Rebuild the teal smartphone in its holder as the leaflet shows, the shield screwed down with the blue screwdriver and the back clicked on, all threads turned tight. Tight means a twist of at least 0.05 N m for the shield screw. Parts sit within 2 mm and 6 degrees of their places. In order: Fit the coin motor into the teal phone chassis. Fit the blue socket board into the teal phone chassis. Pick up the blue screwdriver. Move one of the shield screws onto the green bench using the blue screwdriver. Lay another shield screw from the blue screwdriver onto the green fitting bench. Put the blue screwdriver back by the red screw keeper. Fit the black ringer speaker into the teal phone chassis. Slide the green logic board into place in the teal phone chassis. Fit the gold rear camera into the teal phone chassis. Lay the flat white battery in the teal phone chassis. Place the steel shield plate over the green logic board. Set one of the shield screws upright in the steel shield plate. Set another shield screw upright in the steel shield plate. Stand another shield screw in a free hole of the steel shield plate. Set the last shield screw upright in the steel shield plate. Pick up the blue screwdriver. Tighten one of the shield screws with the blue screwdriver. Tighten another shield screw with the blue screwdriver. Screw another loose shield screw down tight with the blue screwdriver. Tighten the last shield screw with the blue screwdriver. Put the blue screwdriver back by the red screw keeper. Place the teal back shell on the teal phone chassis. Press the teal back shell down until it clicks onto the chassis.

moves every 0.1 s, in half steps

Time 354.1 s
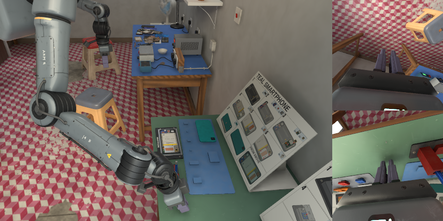C535 R520679364535593504490499599009e425601389 L420651566500600500469500595015e355554580

R442506505494500561500
R451504504493500553500e572488488
R465502503495500540500e561492498
R480508503497500522500
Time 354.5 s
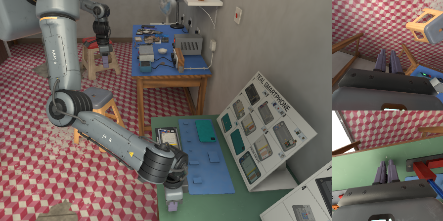C535 R511680365502600500490500599009e438598386 L420651566500600500469500595015e355554580

R490514501
hold
R498504501
R502500499
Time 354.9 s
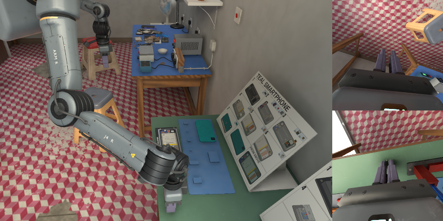C535 R510682365500600500490500599009e439598386 L420651566500600500469500595015e355554580

hold
hold
R500502500
R500506500
hold
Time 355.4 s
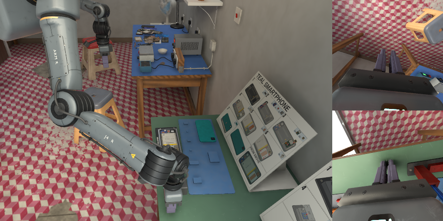C535 R510682365500600500490500599009e439598386 L420651566500600500469500595015e355554580

hold
hold
hold
R500500500500500500497
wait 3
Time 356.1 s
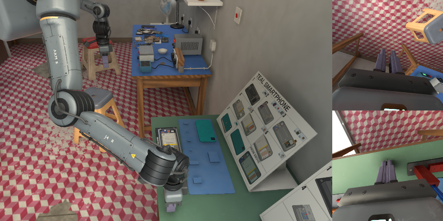C535 R510682365500600500490500599003e439598386 L420651566500600500469500595015e355554580

hold
hold
R500500500500500500505
hold
R500500500500500500503
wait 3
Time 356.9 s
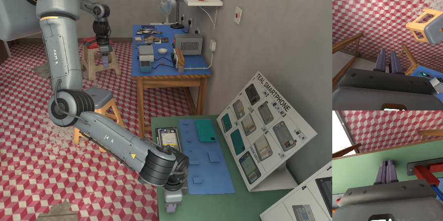C535 R510682365500600500490500599005e439598386 L420651566500600500469500595015e355554580

hold
hold
hold
R502490499
R504482499
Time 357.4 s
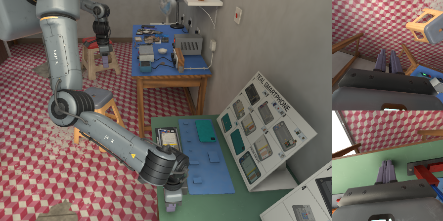C535 R510681365500600500490500599002e439598386 L420651566500600500469500595015e355554580

R511482501
R515488501
R511494502
hold
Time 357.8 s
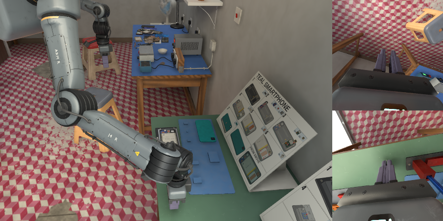C535 R513679365500600500490500599002e442597386 L420651566500600500469500595015e355554580

hold
hold
hold
R489484499501500497500
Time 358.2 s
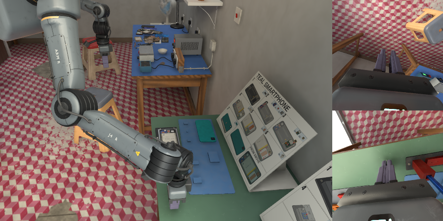C535 R513678365500600500490500599002e442597386 L420651566500600500469500595015e355554580

R473470501501500496500
R443478507501500491500e423504490
R422492518502500487500e382494483
R431500551503500484500e378486489
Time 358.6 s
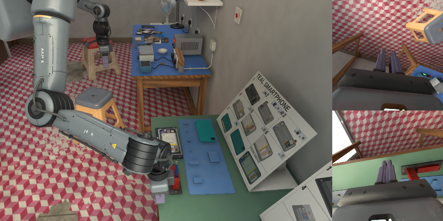C535 R499674368508600500490501599002e426598384 L420651566500600500469500595015e355554580

R460502586502500482500e398486499
R483500605502498482500e419502522
R491500609504498482500
R497500609504500482500
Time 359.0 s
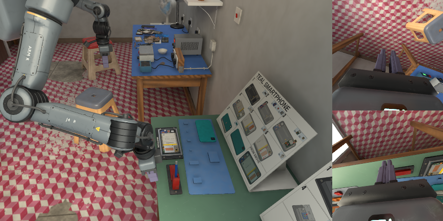C535 R496674391522597502489500599002e406598389 L420651566500600500469500595015e355554580

R505500608502500482500
R524498602501500485500
R543498595503500484500
R554498589502500482500
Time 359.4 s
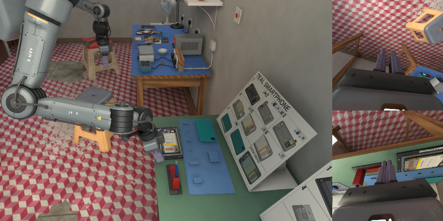C535 R503674413534594504489500599002e400602399 L420651566500600500469500595015e355554580

R552498584501500485500
R540498567502500487500
R528498545501500491500
R513500521501500496500
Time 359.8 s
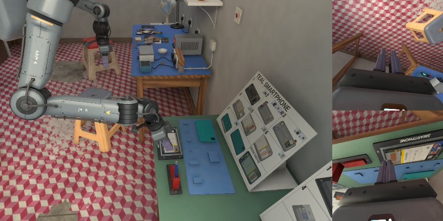C535 R511673427542591505489500599002e403604403 L420651566500600500469500595015e355554580

hold
hold
hold
hold
R498490501502500480500
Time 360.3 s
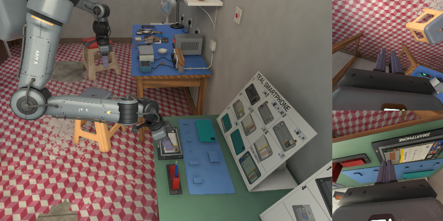C535 R511673427544590505489500599002e403604403 L420651566500600500469500595015e355554580

R494480500503500461500
R487476498505500454500
R491474499507500451500e444462483
R496480499505500452500e466466469
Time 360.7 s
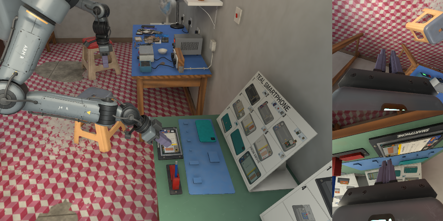C535 R509668427572569508489499599002e390597399 L420651566500600500469500595015e355554580

R494488496504500456500e479478482
R495496498504500463500e488490496
R496498501505500465500e497496499
R498500501504500463500
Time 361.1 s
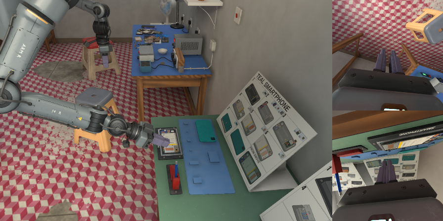C535 R508667426589545510489500599002e387593396 L420651566500600500469500595015e355554580

R496504499504500463500e508512510
R494504502504500467500e518514504
R497502499503500472500
R500500500502500482500
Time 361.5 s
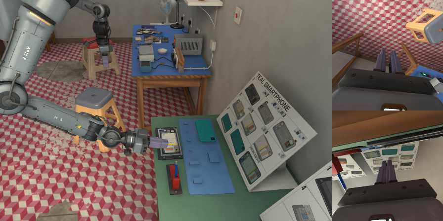C535 R507668426597523511489500599002e390596398 L420651566500600500469500595015e355554580

R498502501
R500510500
R500520500
R501522502
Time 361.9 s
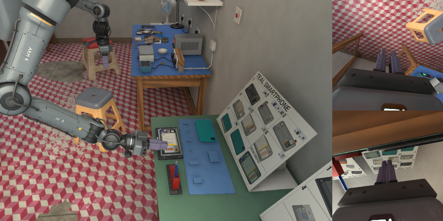C535 R507671426597522511489500599002e391598400 L420651566500600500469500595015e355554580

R500522500
R499518498
R500510500
R500504500
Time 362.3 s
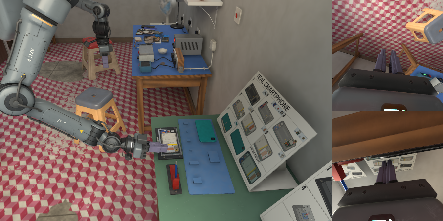C535 R507674426597522511489500599002e393599402 L420651566500600500469500595015e355554580

hold
hold
R500504500
R500506500
hold
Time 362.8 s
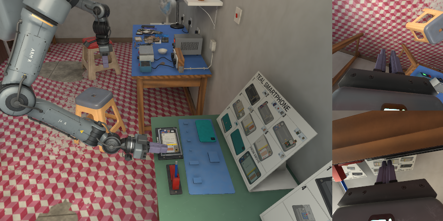C535 R507674426597522511489500599002e393600402 L420651566500600500469500595015e355554580

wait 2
R500502500
hold
R502502499
hold
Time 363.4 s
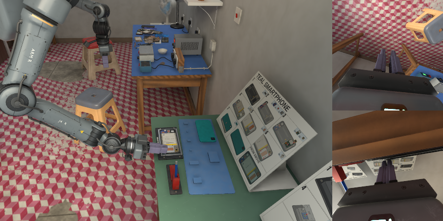C535 R507675426597522511489500599002e393600402 L420651566500600500469500595015e355554580

hold
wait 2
R499498503
hold
R500500500
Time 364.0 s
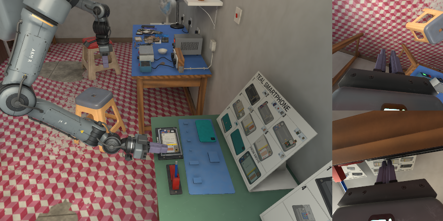C535 R507675426597522511489500599002e393600402 L420651566500600500469500595015e355554580

hold
hold
R500502500
hold
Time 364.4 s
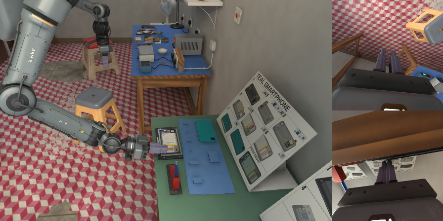C535 R507675426597522511489500599002e393600402 L420651566500600500469500595015e355554580

R500502500
hold
R500502500
hold
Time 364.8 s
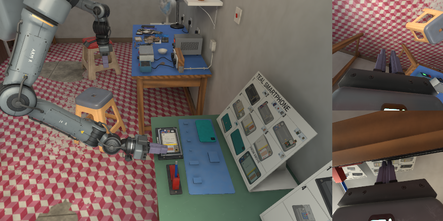C535 R507675426597522511489500599002e393600402 L420651566500600500469500595015e355554580

hold
hold
R500502500
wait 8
R498500501
hold
R497500499
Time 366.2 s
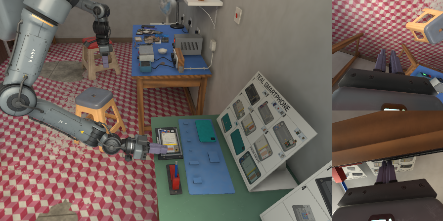C535 R507675426597522511489500599002e393600402 L420651566500600500469500595015e355554580

R496498499
R494496500
hold
hold
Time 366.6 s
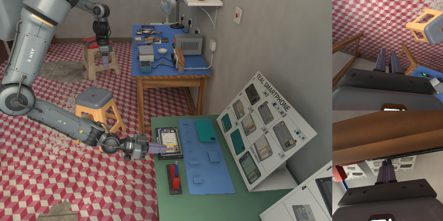C535 R506675426597522511489500599001e393600402 L420651566500600500469500595015e355554580

hold
R500482500
R500464500
R504466499498500507500
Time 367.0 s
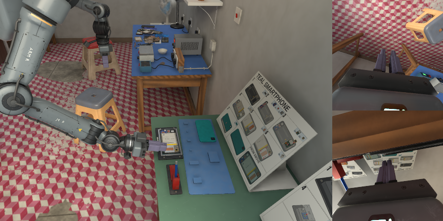C535 R506671426597522511489500599001e391598401 L420651566500600500469500595015e355554580

R508476499499500515500
R511484501498500524500
R511492501496500531500
R513496502497500535500
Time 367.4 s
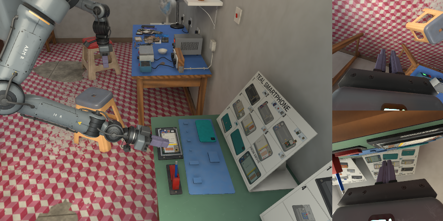C535 R508667426592539510489500599001e390594395 L420651566500600500469500595015e355554580

R513496502497500535500
R513498502497500535500
R515504499495500535500
R525512498495500534500
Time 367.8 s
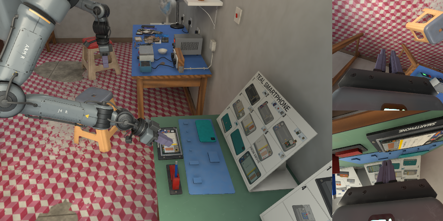C535 R511667427578562508489500599001e395593389 L420651566500600500469500595015e355554580

R537518496496500533500
R545524495497500535500
R546528493495500535500
R540526493496500531500e580518498
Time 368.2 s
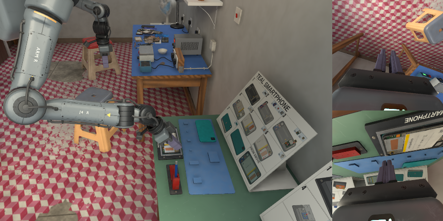C535 R520672425559580506490500599001e411597386 L420651566500600500469500595015e355554580

R530520494498500524500
R516510497498500513500
hold
hold
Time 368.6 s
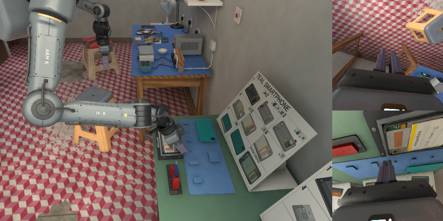C535 R525675425550586505490501599001e420599387 L420651566500600500469500595015e355554580

hold
hold
hold
Re483518531
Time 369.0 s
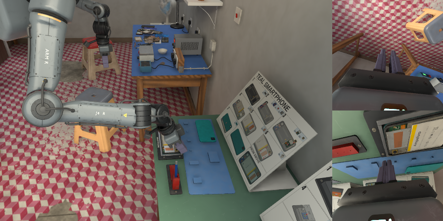C535 R525675425550586505490500599001e419599387 L420651566500600500469500595015e355554580

Re465534565
Re463538578
R501500502e470534580
R502500499500500500500e475530582
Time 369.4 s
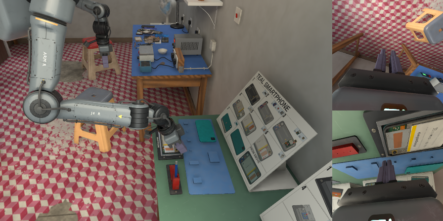C535 R525675425550586505490500599001e412607403 L420651566500600500469500595015e355554580

Re480526585
Re487520585
Re492514577
hold
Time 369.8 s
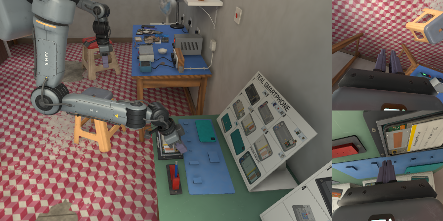C535 R525675425550587505489500599001e409611421 L420651566500600500469500595015e355554580

hold
hold
hold
hold
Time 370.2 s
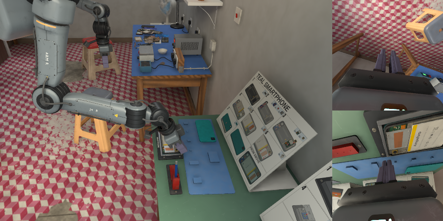C535 R525675425550587505489500599001e409611422 L420651566500600500469500595015e355554580

R500496500 L500498500
R499486498e500490506 L500488500e500488500
R500472500e500472506 L500472500e500472500
R501460502e501460504 L501456502e500458500
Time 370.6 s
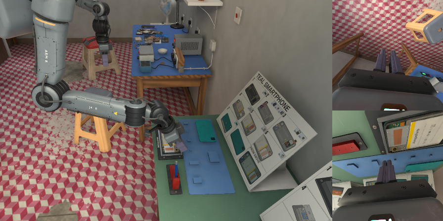C535 R525671425550587505490500599001e409609423 L420648566500600500469500595015e354551580

R500450500e501458502 L500448500e499454503
R500452500e500460500 L499452498e499456503
R500458500e500460500 L500458500e500460500
R500462500e500460500 L500462500e502460499
